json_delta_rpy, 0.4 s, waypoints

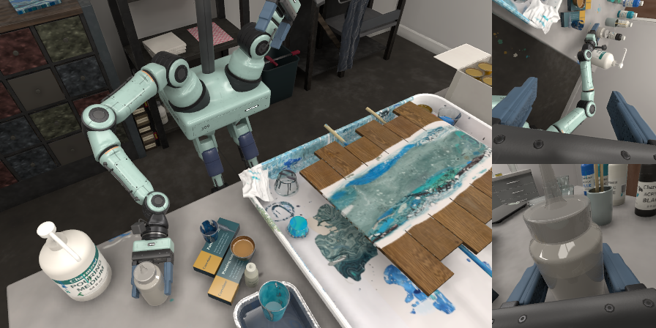R 569 -518 52, 87 -44 -22, -45 -89 0, 66. L 259 32 412, 27 -70 -66, 23 -62 75, 94. Camera 999 -472 853, -60 33 -73, 52 85 -4

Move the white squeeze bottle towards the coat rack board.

{"right": {"position": {"x": 0.0, "y": 0.1, "z": 12.0}, "grip": 0.65}}
